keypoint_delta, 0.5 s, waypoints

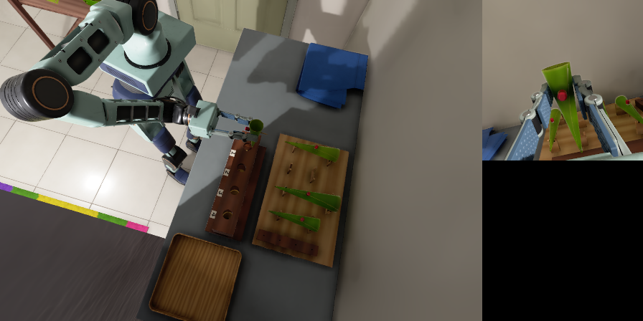R 59 693 354, 96 -10 -28, -28 1 -96, 33. Base. Camera 950, 3 94 35, 100 -4 0

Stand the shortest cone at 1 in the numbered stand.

R482508508499500498502500506 B500500500
